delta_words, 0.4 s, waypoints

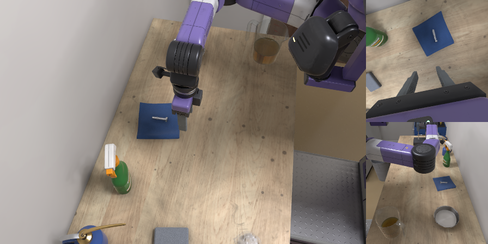R 0 792 494, 1 100 0, 26 0 97, 56. Camera 950, -1 86 52, 100 1 0

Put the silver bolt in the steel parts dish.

R left 75 down 56 away 75 tipaway 0 close 13
